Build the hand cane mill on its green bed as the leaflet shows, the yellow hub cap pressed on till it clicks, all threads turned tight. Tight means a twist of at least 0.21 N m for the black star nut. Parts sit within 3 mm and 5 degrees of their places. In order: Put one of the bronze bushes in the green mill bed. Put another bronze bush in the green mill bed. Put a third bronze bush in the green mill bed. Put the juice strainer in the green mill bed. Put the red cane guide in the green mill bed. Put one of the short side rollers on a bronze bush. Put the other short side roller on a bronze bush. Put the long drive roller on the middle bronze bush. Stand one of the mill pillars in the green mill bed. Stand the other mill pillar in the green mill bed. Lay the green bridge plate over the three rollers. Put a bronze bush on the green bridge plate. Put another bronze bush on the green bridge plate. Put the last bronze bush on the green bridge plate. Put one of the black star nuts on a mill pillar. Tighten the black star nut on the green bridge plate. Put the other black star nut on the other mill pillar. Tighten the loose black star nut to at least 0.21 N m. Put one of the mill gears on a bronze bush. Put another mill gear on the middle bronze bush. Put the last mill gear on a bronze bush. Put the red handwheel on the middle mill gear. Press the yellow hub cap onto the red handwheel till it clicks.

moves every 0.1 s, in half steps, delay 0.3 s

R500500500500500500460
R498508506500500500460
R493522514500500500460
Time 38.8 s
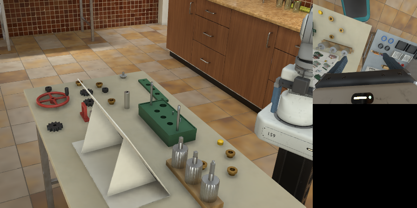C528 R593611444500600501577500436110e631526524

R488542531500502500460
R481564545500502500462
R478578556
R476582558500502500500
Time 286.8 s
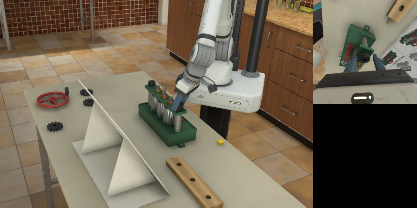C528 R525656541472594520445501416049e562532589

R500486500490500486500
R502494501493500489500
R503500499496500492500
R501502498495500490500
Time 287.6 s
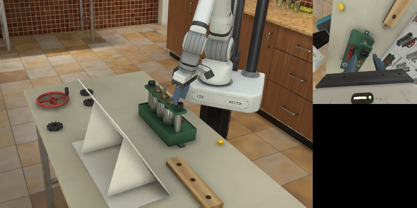C528 R526650541488599509445501416049e561529598

R501500498493500489500
hold
hold
hold
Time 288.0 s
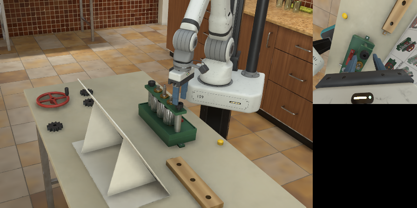C528 R526650540500600501445501416049e560529600

R500514500
R502530501
R502534501
R500528500
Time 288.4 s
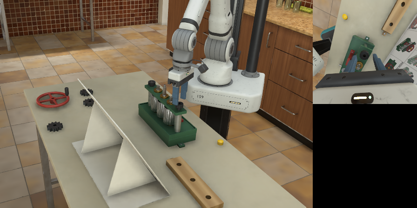C528 R526650540500600501445501416049e560529600

R499516502
hold
hold
hold
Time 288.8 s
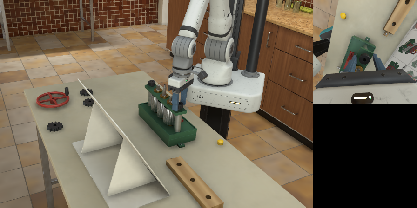C528 R527657540500600501446501416049e558530596

R500498500500500500490
hold
hold
hold
R500500500500486500500
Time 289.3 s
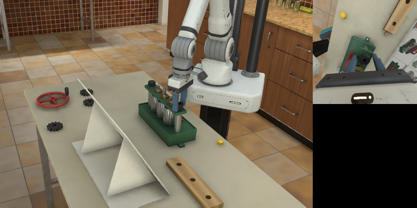C528 R527657540500600501445501416047e557530596

R500500500501462498500
R500500500501434498500
R500500500500410500500
R500500500500396500500
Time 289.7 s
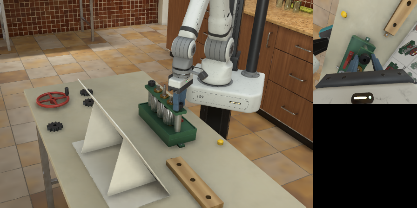C528 R527657540500600501452501412039e557530596

R500500500500392500500
R500500500500392500500
R500500500500394500500
R500500500500394500500
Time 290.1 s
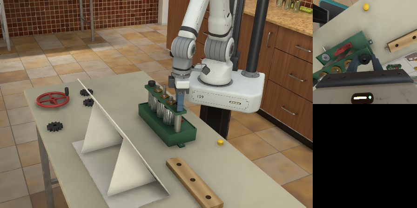C528 R527657540501600501517501401039e557530596

R500500500500392500500
R500500500500392500500
R500498500500392500500
R500500500500392500500
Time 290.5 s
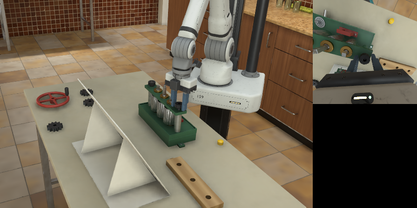C528 R526657540500600501582500442039e557530596

R500500500500392500500
R500500500500392500500
R500500500500392500500
R500500500500392500500
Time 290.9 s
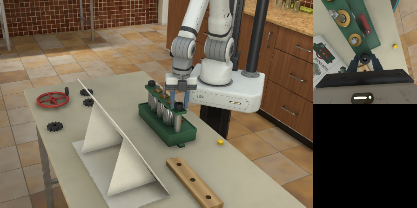C528 R527657540500600501598499518039e557530596

R500500500500392500500
R500498500500394500500
R500498500500394500500
R500500500500392500500
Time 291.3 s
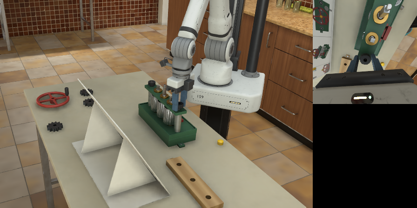C528 R527657540501600501556499583039e557530596

R500500500500392500500
R500500500500402500500
R499500502500418500500
R501500503500444500500
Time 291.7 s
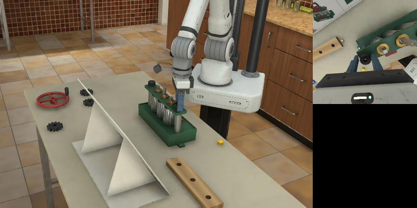C528 R527657540501600501481499598039e557530596

hold
R500498500500494500500
hold
hold
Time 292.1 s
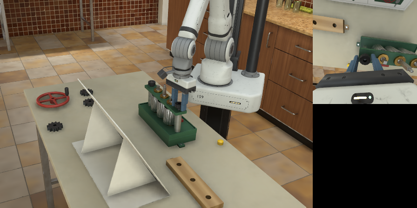C528 R527657540500600501434499575039e557530596

R500500500500500500461
hold
hold
hold
hold
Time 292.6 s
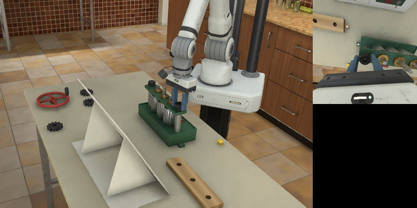C528 R527657540500600501434499575038e557530596

hold
R501500498498516499500
R501500498500540500500
R501500498500566500500
R501500498500590500500
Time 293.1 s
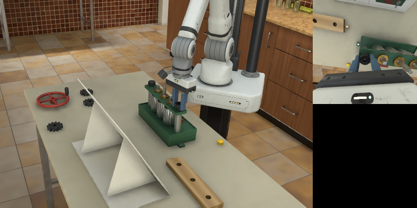C528 R526657540500600501434499575031e557530596

R501500498500604500500
R501500498500608500500
R501500498500608500500
R501500498499608502500
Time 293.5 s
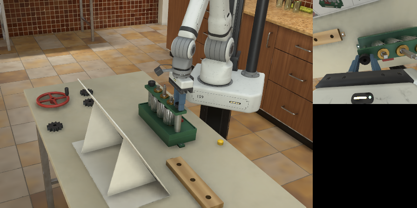C528 R526657540501600501473499596031e557530596

R501500498499608502500
R501500496500608500500
R501500496500608500500
R501500496500608500500
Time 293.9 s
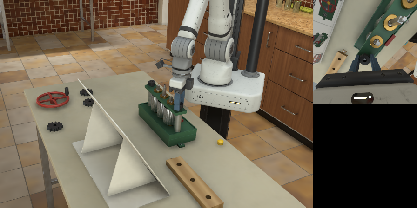C528 R526657541500600501549499587031e557530596

R501500496498608499500
R499500496498608499500
R499500496500608500500
R499500496499608502500
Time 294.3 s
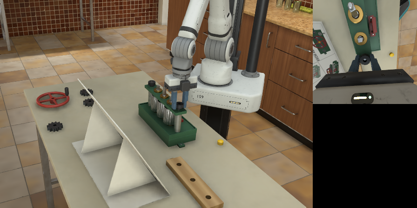C528 R527657541501600502596499527031e557530596

R499500496499608502500
R499498497499608502500
R499498497499608502500
R499498497499608502500
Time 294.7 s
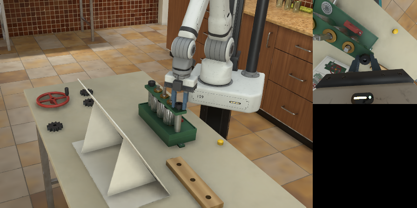C528 R527657541501600501582500443031e557530596

R499498497499608502500
R499498497500608500500
R499498497500608500500
R499498497499608502500
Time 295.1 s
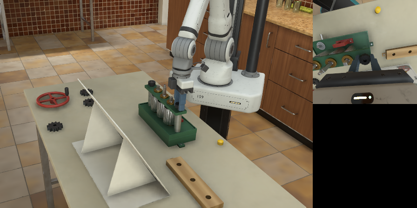C528 R527657541501600501527501404031e557530596

R498498499499606502500
R498498499500606500500
R498498499500608500500
R498498499499608502500
